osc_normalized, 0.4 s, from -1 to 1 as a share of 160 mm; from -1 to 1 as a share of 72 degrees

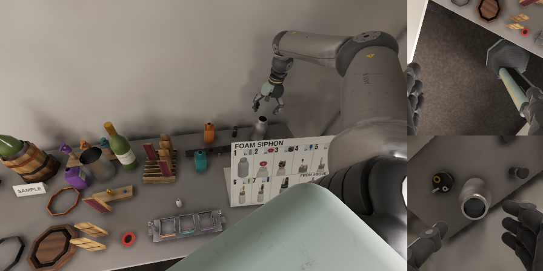R 526 -621 218, -1 0 -100, 84 55 -1, 67, tips 0 -43 145, 23 42 146, 0 42 146, -23 42 146. L 304 458 594, 0 0 -100, 0 -100 0, 126, tips 0 76 145, 23 -74 147, 0 -74 147, -23 -74 147. Base. Head -30 50. Camera 122 -40 785, 55 -32 -77, -50 -87 0

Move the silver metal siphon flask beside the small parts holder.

[0.000, -0.008, -0.006, 0.003, 0.002, 0.002, -0.08, 0.000, 0.000, 0.000, 0.000, 0.000, 0.000, 0.000, 0.000, 0.000, 0.000, 0.000, 0.000, -0.005, 0.000, 0.001, 0.000, 0.000, 0.000, -1.00, 0.000, 0.000, 0.000, 0.000, 0.000, 0.000, 0.000, 0.000, 0.000, 0.000, 0.000, 0.000, 0.000, 0.000, 0.000, 0.000, 0.000]
